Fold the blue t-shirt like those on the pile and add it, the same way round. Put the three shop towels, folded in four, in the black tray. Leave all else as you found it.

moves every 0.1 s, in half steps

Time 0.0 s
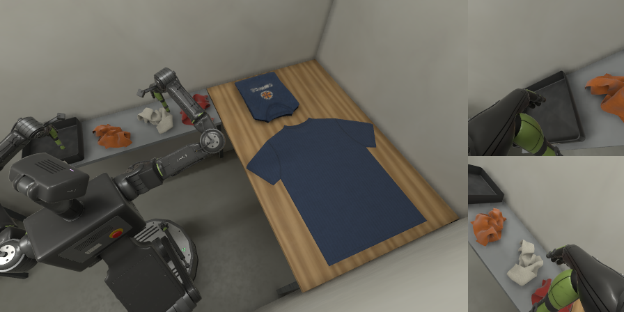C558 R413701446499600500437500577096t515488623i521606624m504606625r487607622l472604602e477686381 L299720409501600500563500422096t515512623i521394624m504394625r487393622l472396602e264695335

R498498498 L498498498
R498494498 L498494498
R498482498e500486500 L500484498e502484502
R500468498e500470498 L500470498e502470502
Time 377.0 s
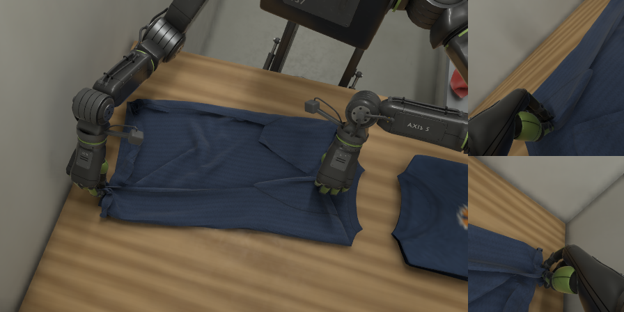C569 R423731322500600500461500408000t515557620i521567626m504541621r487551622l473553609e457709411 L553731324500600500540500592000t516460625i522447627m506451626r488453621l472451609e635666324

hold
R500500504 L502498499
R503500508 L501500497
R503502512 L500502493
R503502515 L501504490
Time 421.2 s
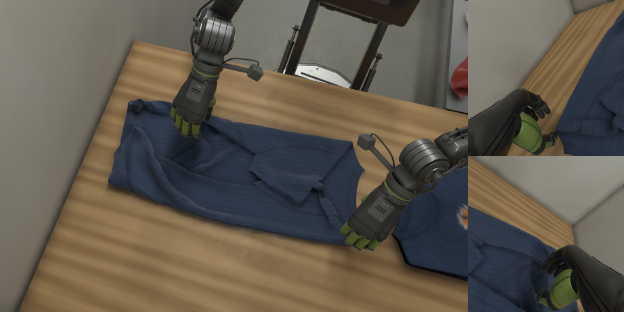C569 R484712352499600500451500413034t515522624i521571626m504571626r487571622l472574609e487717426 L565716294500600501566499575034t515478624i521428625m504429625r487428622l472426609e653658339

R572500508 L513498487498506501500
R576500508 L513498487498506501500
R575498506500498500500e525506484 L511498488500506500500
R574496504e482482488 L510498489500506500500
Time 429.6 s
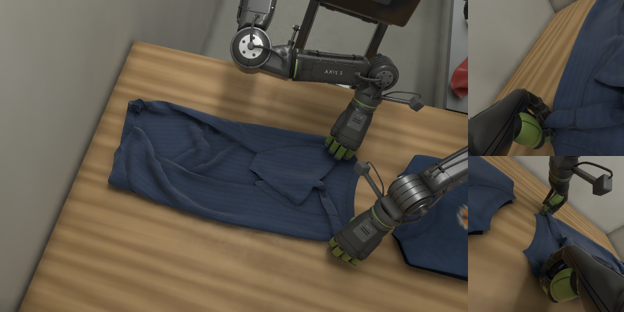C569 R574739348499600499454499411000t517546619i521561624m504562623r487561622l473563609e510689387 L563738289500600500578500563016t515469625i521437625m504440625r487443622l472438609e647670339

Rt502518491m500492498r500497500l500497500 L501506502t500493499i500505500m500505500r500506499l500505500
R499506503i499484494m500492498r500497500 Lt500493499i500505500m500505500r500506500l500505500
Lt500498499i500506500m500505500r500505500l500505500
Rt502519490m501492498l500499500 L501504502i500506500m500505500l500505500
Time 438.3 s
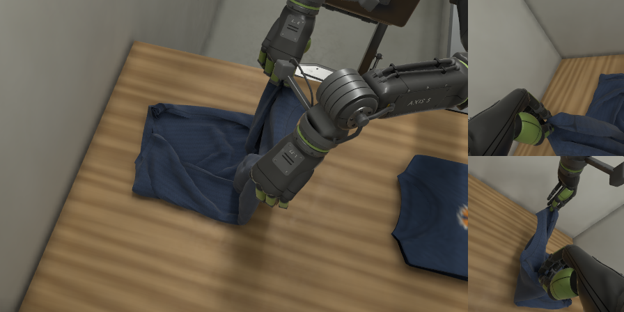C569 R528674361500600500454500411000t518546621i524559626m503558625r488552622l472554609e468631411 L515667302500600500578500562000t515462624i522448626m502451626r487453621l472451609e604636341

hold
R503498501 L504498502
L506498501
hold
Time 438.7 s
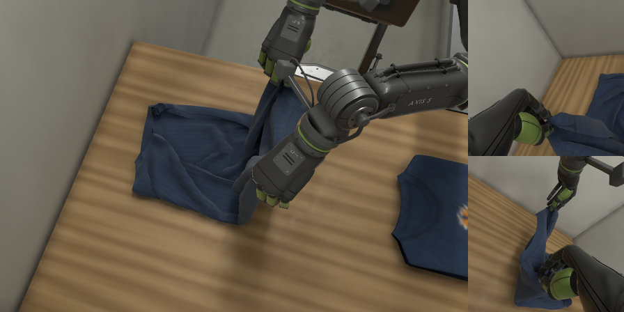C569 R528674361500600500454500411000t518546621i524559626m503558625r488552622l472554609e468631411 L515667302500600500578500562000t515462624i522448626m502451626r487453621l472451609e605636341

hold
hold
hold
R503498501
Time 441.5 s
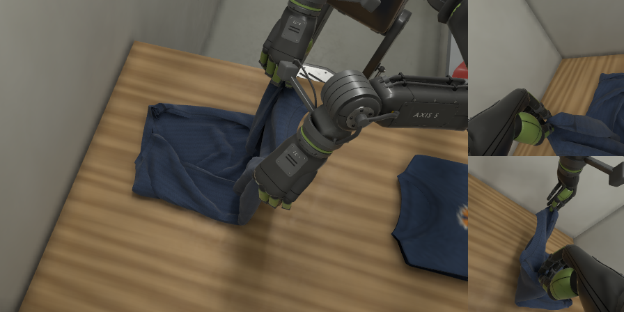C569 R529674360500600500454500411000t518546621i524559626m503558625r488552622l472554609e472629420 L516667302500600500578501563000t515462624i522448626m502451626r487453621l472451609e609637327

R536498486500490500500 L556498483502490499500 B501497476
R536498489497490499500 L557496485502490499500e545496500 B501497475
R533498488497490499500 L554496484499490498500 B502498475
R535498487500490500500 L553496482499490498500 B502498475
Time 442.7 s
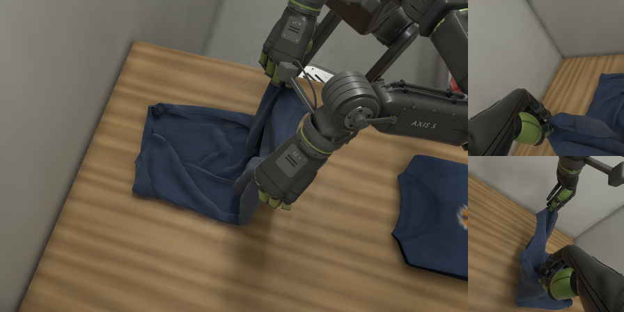C569 R529674360500600500454500411000t518546621i524559626m503558625r488552622l472554609e478629429 L516667301499600500578500563000t515462624i522448626m502451626r487453621l472451609e609641320

R534498490500490500500 L553496487502492499500 B501498477
R533498488500490500500 L552496485499492498500e544504505 B502497477
R530498488499492498500 L550498485499492498500e542500506 B502497478
R528498489499492498500 L545498485500490500500e539504506 B501498479
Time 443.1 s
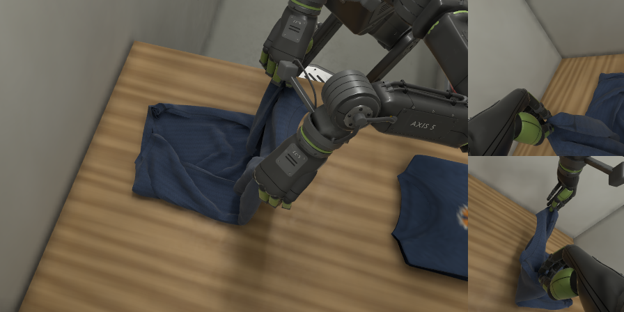C569 R529674361501600500454500411000t518546621i524559626m503558625r488552622l472554609e480629432 L516667302500600500578500563000t515462624i522448626m502451626r487453621l472451609e608642319

R528498489500492500500 L546498487500492500500e538514504 B501498479
R532498491500492500500 L548496486500492500500e538516504 B501498480
R530498490498492501500 L545498488500492500500e534512504 B501498481
R525498491498492501500 L540498488500492500500e532508505 B501498482
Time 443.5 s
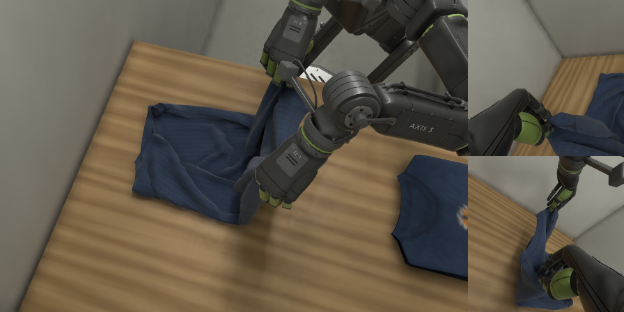C569 R529674360500600500454500411000t518546621i524559626m503558625r488552622l472554609e482629434 L516667302500600500578500563000t515462624i522448626m502451626r487453621l472451609e608644318

R523496492500494500500 L538496489500494500500 B501498482
R522498493500494500500 L536496489499494498500 B501499483
R522498493500494500500 L534496490499494498500 B501499485
R522498493500494500500 L532498491500494500500 B501499486
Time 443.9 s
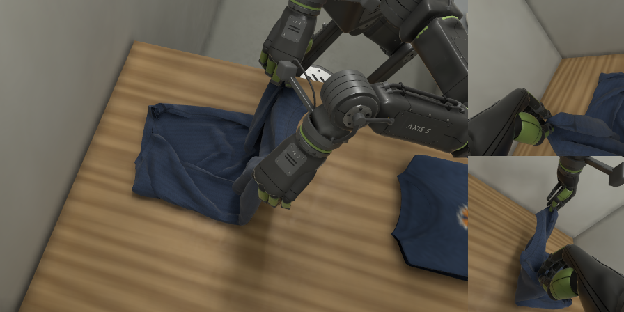C569 R529674361500600500454500411000t518546621i524559626m503558625r488552622l472554609e483629436 L516667302500600500578500563000t515462624i522448626m502451626r487453621l472451609e606646318

R520498494500494500500 L531498492500494500500 B501499487
R518496495 L527496494500496500500 B501499488
R517496496499496498500 L524496494500496500500 B501499489
R512498497499496498500 L523496495500496500500 B500499490
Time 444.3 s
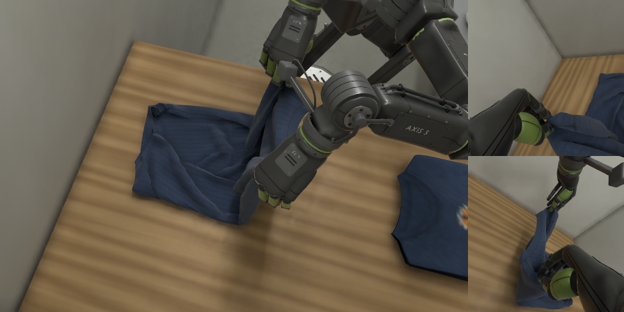C569 R529674361501600500454500411000t518546621i524559626m503558625r488552622l472554609e484629437 L516667302500600500578500563000t515462624i522448626m502451626r487453621l472451609e606648317

R511498498500496500500 L518496495500496500500 B500499492
R512498500 L515496497 B500499493
R509498499498498501500 L513498499500498500500 B501499494
R506498498498498501500 L512498500 B500499496
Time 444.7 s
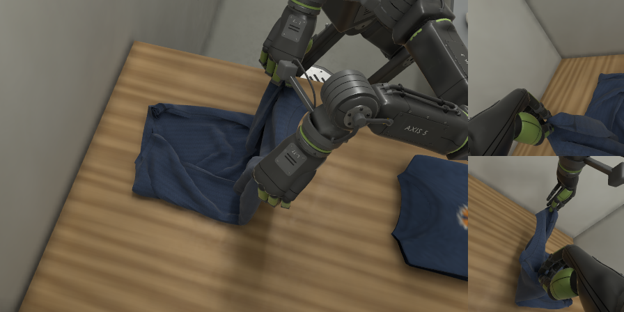C569 R529674361500600500454500411000t518546621i524559626m503558625r488552622l472554609e485629439 L516667302500600500578500563000t515462624i522448626m502451626r487453621l472451609e605649317

R504498502500498500500 B500500497
R504498502 L504496502
L504496502
R501498502
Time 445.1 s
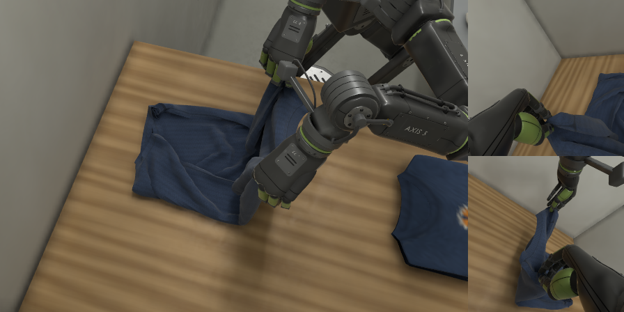C569 R529674360501600500454500411000t518546621i524559626m503558625r488552622l472554609e485630439 L516667302500600500578500563000t515462624i522448626m502451626r487453621l472451609e605649317

hold
hold
hold
hold
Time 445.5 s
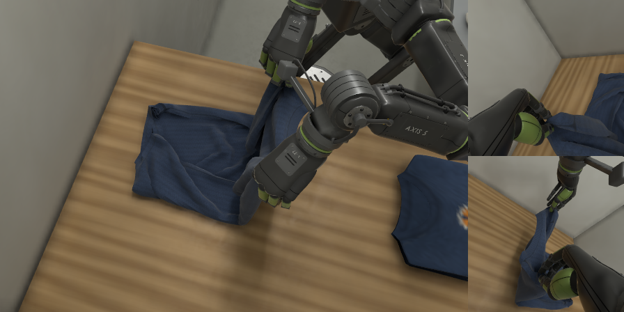C569 R529674361501600500454500411000t518546621i524559626m503558625r488552622l472554609e485630439 L516667302500600500578500563000t515462624i522448626m502451626r487453621l472451609e605649317

hold
hold
hold
hold
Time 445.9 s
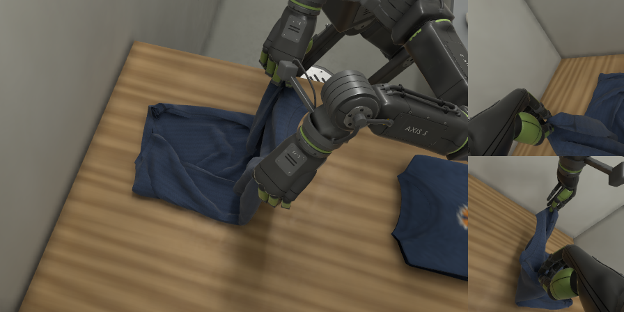C569 R529674361501600500454500411000t518546621i524559626m503558625r488552622l472554609e485630439 L516667302500600500578500563000t515462624i522448626m502451626r487453621l472451609e605649317

hold
hold
hold
hold
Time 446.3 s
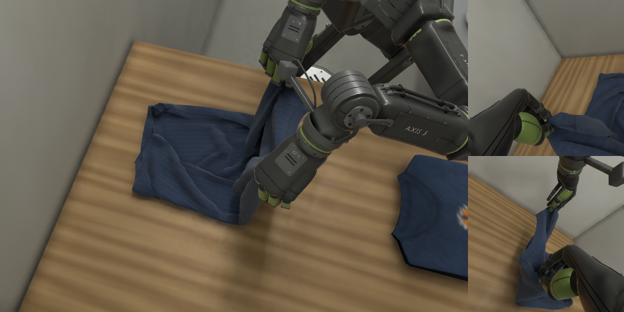C569 R529674361501600500454500411000t518546621i524559626m503558625r488552622l472554609e485630439 L516667302500600500578500563000t515462624i522448626m502451626r487453621l472451609e605649317

hold
hold
hold
hold
Re499520491
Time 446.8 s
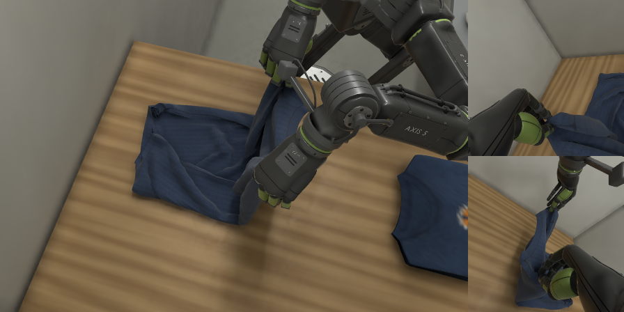C569 R529674361501600500454500411000t518546621i524559626m503558625r488552622l472554609e485630439 L516667302500600500578500563000t515462624i522448626m502451626r487453621l472451609e605649317

Re497538485
Re498548482
R501500502e501546483
Re502528489
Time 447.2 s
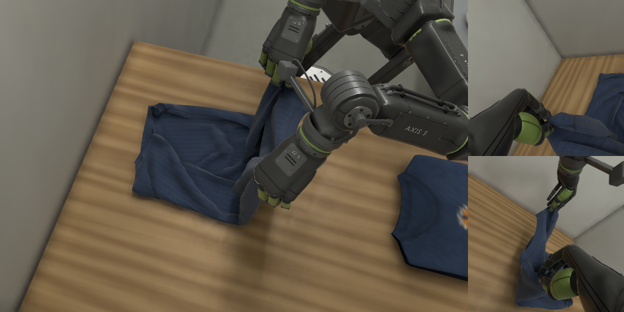C569 R529674360501600500454500411000t518546621i524560626m503558625r488552622l472554609e484639436 L516667302500600500578500563000t515462624i522448626m502451626r487453621l472451609e605649317

hold
L502496503
hold
R500498504
hold
L499496503
R494492506 L492492505
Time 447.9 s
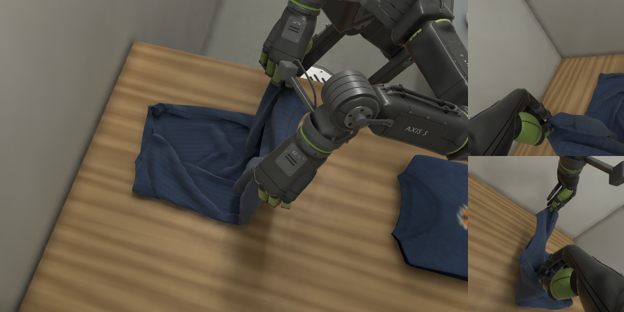C569 R529674361501600500454500411000t518546621i524560626m503558625r488552622l472554609e484640436 L516667302500600500578500563000t515462624i522448626m502451626r487453621l472451609e605649317

R485488507e495482510 L481486507
R478484510e491468520 L469480511
R472482511e489466524 L461478513
R467482515e489466526 L455478515
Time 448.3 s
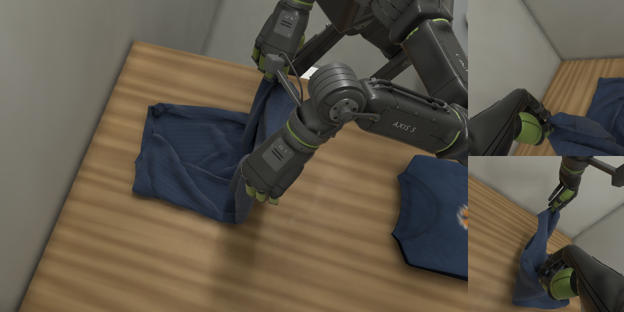C569 R524672362501600500454500411000t518546621i524560626m503558625r488552622l472554609e482635440 L510664303500600500578500562000t515462624i522448626m502451626r487453621l472451609e599646316

R464486514e488466529 L450480515
R464492514e489466531 L450488515
R464496514501500502500e491468530 L455496515
R464502514e490478528 L457504514
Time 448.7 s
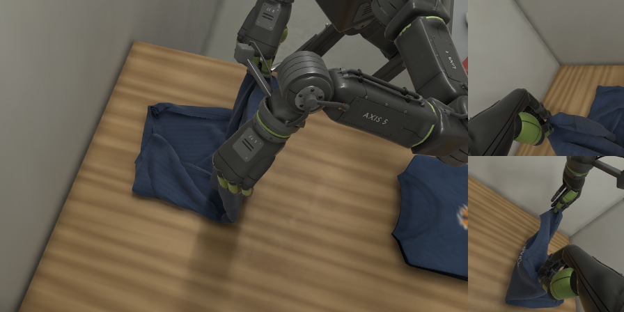C569 R516670364500600500454500411000t518546621i524560626m503558625r488552622l472554609e479627447 L499662306500600500578500563000t515462624i522448626m502451626r487453621l472451609e589642316

R464508514e482502524 L458510515
R461516513e477520520 L458518515
R463522512 L457522514
R463526512 L457528514
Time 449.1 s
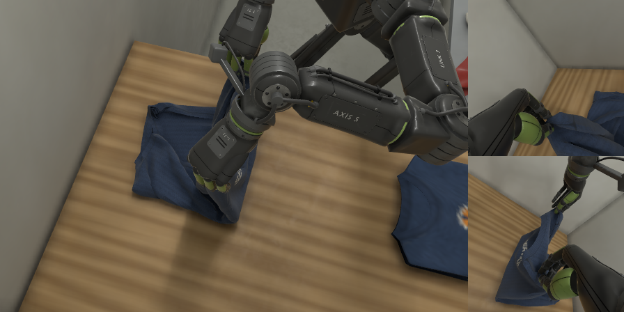C569 R508674366500600500454500411000t518546621i524560626m503558625r488552622l472554609e474629452 L489666309500600500578500563000t515462624i522448626m502451626r487453621l472451609e581641316

R464530514 L459534514
R464534514 L461538513
R464538514 L461540513
R464540514 L461542513
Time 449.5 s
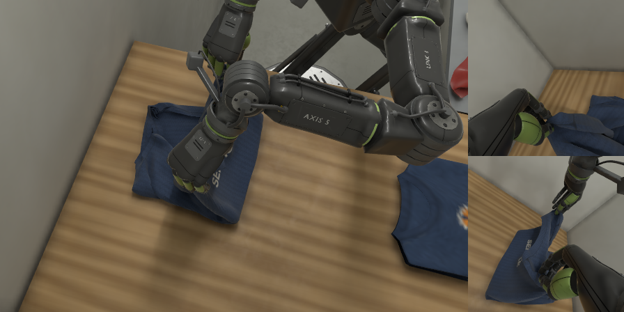C569 R500681369500600501454500411000t518546621i524560626m503558625r488552622l472554609e470635457 L480675311500600500578500562000t515462624i522448626m502451626r487453621l472451609e574643316

R463540512 L462544515
R463540512 L462546515
R465540513 L461546513
R464540514 L461544513e467510507
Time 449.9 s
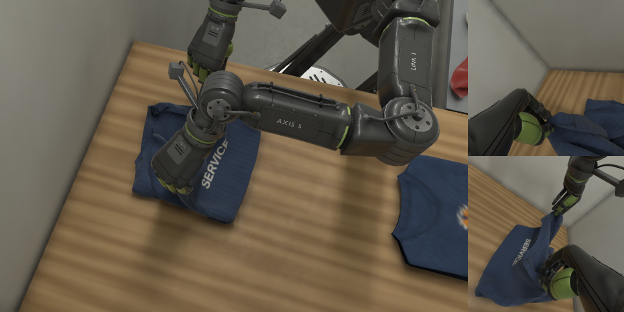C569 R491691371500600500454500411000t518546621i524560626m503558625r488552622l472554609e466641461 L471685313500600500578500562000t515462624i522448626m502451626r487453621l472451609e567646317

R464538514 L462542515e463506509
R464536514 L461540513498500501500
R465534513e490516521 L461538513
R464532511 L461536513
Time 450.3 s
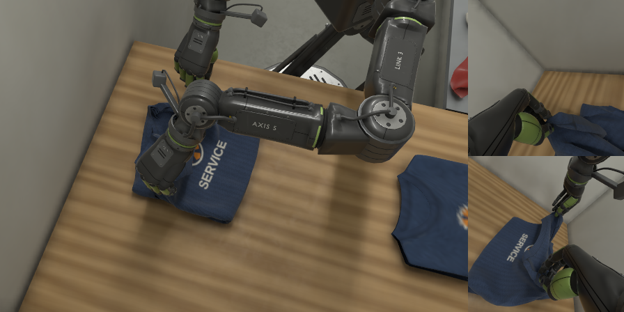C569 R483699373500600500454500411000t518546621i524560626m503558625r488552622l472554609e463646466 L462695316500600500578500562000t515462624i522448626m502451626r487453621l472451609e559648320

R464532514 L461534513
R465532513 L461534513
R465530513 L461534513
R465530513 L461536513
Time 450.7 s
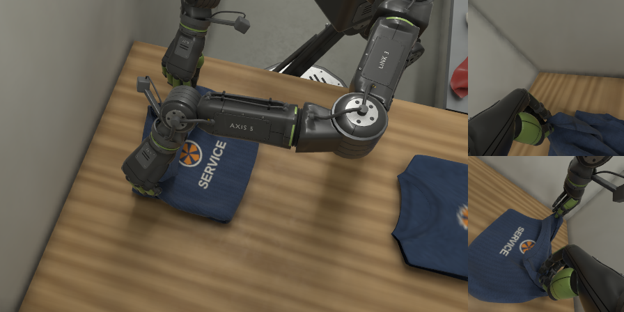C569 R476706375500600500454500411000t518546621i524560626m503558625r488552622l472554609e461651470 L454703318500600500578500562000t515462624i522448626m502451626r487453621l472451609e550652323

R465530513 L462534515
R465532513 L462534515
R465530513 L461534513
R465530513 L461536513
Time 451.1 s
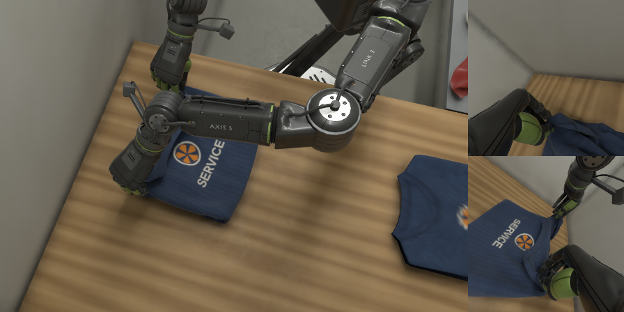C569 R468714377500600500454500411000t518546621i524560626m503558625r488552622l472554609e460655474 L445711321500600500578500562000t515462624i522448626m502451626r487453621l472451609e541656328

R465530513 L461536513
R467532512 L461536513
R467532512 L464534514
R470528512e499514510 L465532513
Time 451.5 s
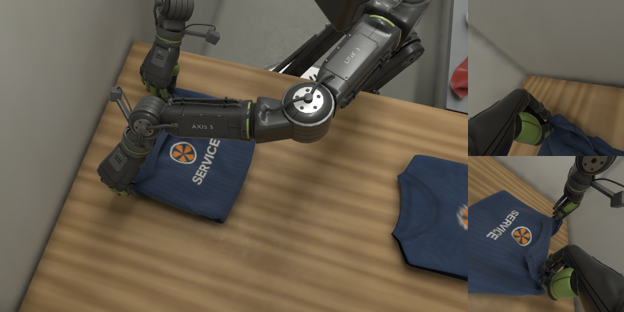C569 R460721379500600500454500411000t518546621i524560626m503558625r488552622l472554609e460660477 L436720323500600500578500562000t515462624i522448626m502451626r487453621l472451609e533661335

R473524510e499506506 L469528511
R477518508e498508508 L475522509e470514534
R484516508 L484520508
R491504504 L491502504
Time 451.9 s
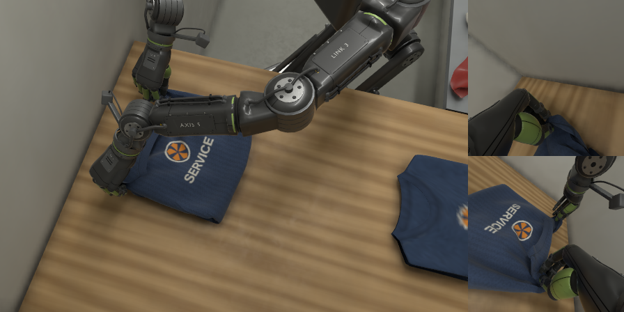C569 R455725381500600500454500411000t518546621i524560626m503558625r488552622l472554609e459662478 L430725324500600500578500562000t515462624i522448626m502451626r487453621l472451609e526664341

hold
L501496502498500501500
hold
hold
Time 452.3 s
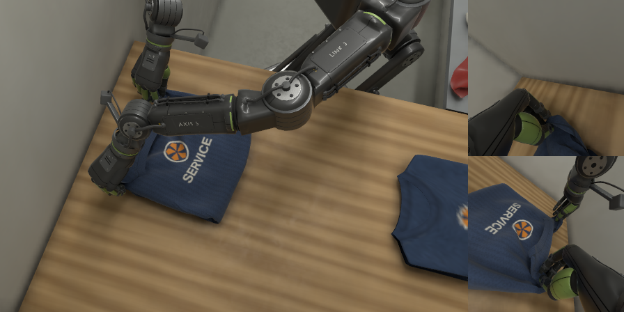C569 R455726381500600500454500411000t518546621i524560626m503558625r488552622l472554609e459662478 L430726325500600500578500562000t515462624i522448626m502451626r487453621l472451609e526664342

hold
R502496503
R500496504 L500496504
hold
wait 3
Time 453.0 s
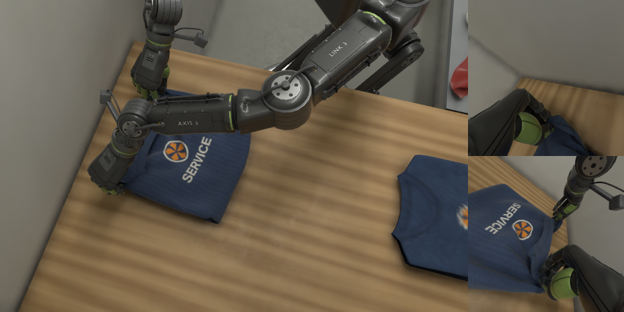C569 R454726381500600500454500411000t518546621i524560626m503558625r488552622l472554609e459662479 L430726325500600500578500562000t515462624i522448626m502451626r487453621l472451609e526664342

hold
hold
R509492499 L509490499
R517484496 L519482497
R524476494 L531472492
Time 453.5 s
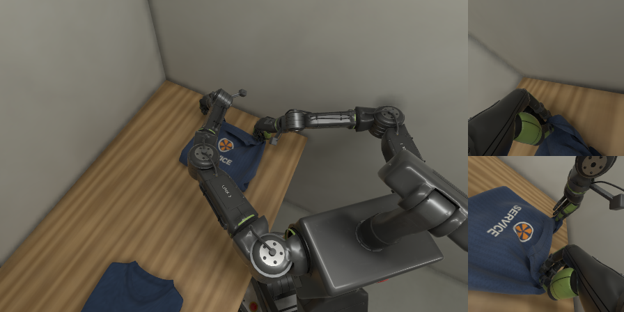C560 R540727402500600500421500561000t518546621i524560626m503558625r488552622l472554609e636664381 L490727436500600500547501412000t516462624i522448626m502451626r487453621l472451609e487666339

R488472470 L486468464
R486468467 L484462463499500499500
R484466466 L483460461
R484466463 L481460460
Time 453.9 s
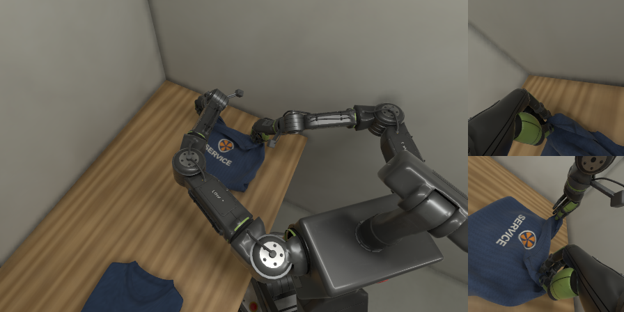C560 R537721395500600500421500561000t518546621i524560626m503558625r488552622l472554609e633662382 L485719428500600500548500412000t516462624i522448626m502451626r487453621l472451609e478662332

R484464463 L482458457
R484464463e482476498 L482458457
R484464463e487482498 L483458458e469476466
R484464463e480480497 L483460458e471472467
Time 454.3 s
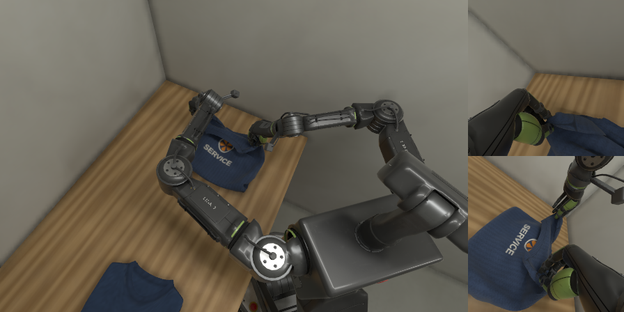C560 R533713387500600500421500561000t518546621i524560626m503558625r488552622l472554609e630657381 L481710419500600500547500412000t516462624i522448626m502451626r487453621l472451609e470658324

R484462466e479476498 L481456460e476476468
R484466463e477482496 L482462457
R484462463e480480497 L483456458
R486464461e479478495 L484458457
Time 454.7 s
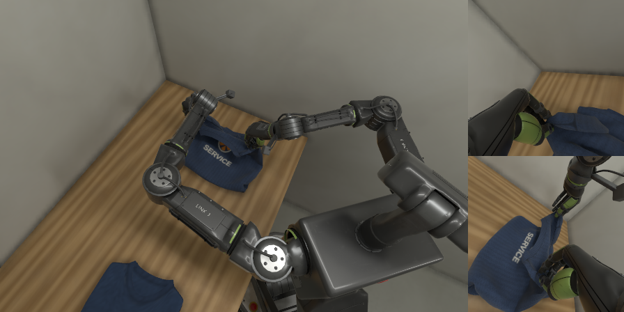C560 R529706379500600500421500561000t518546621i524560626m503558625r488552622l472554609e625653381 L477702410500600500547500412000t516462624i522448626m502451626r487453621l472451609e464653316

R484464463e475478494 L484458460
R486464461e478478494 L484458460
R486458464 L484454460
R486456464 L483452458
